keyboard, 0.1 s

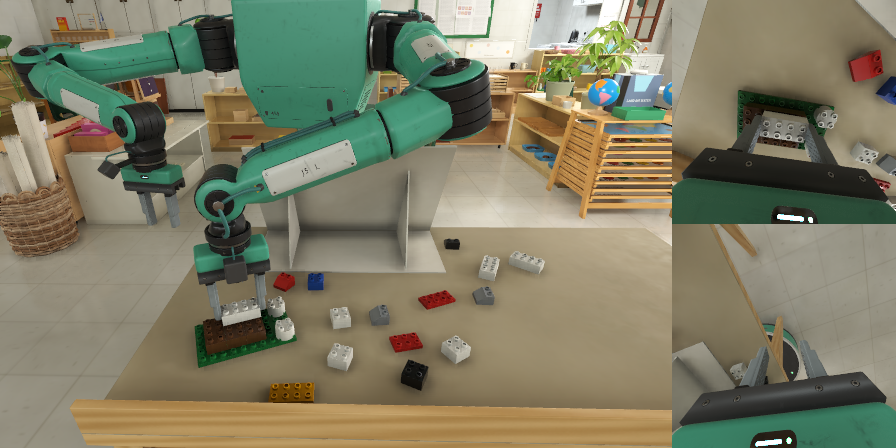R -377 364 752, 0 100 0, -98 0 22, 46. L -170 422 530, 0 100 0, 93 0 36, 62. Base. Camera 1211, -1 45 89, 100 1 0

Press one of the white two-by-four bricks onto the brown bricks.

L> f3 x13
